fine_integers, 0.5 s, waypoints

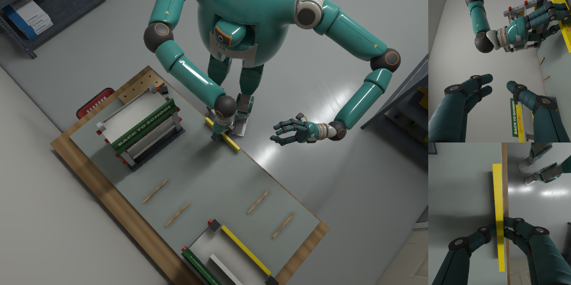R 479 70 41, -1 -1 -100, -89 45 0, 6, tips 0 -12 145, 12 12 146, -12 11 146. L 483 257 197, 44 -86 24, 34 -9 -94, 24, tips 0 21 146, 12 -20 147, -12 -20 147. Base. Camera 889 156 1092, -33 -9 -94, -31 95 1
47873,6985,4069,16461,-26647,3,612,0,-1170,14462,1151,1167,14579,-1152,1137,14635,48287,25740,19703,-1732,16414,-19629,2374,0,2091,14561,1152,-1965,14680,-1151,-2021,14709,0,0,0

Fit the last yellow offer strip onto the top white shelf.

47900,4736,13797,13382,-28363,2,0,0,-16,13940,1152,263,14306,-1152,147,14248,48268,25741,19726,-1728,16414,-19626,2379,0,2133,14560,1151,-1949,14706,-1152,-1980,14716,9,3,0
